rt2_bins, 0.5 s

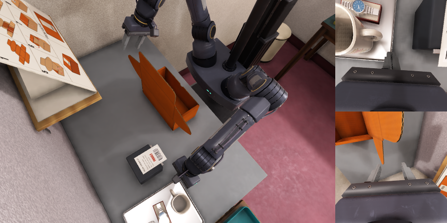R 542 -155 1090, 42 -13 -90, 91 1 42, 58. L 659 359 821, 40 -3 -91, -6 -100 0, 3. Base. Camera 779 392 1685, -29 -33 -90, -82 57 5

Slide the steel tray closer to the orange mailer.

0 128 128 128 128 128 128 121 71 127 128 128 128 128 254 128 128 128
